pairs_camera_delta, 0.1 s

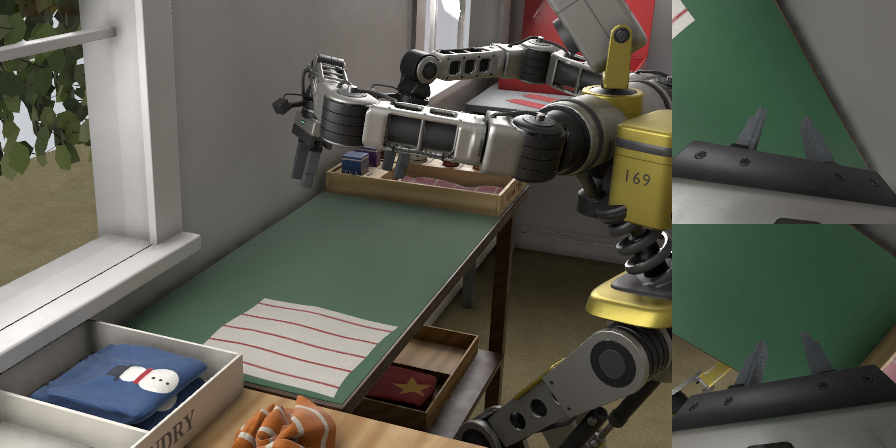R 116 -112 1872, -23 94 25, -34 -32 88, 48. L -66 -92 1810, -24 94 25, -34 -32 88, 48. Base. Camera 678, 1 -94 -34

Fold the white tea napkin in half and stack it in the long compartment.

R: position x=+0 y=+0 z=+0 rotation rx=+0.0 ry=+0.0 rz=+0.1 | L: position x=+0 y=+0 z=+0 rotation rx=-0.1 ry=+0.0 rz=+0.0 | base forward=+0 left=+0 turn_left=+7.3
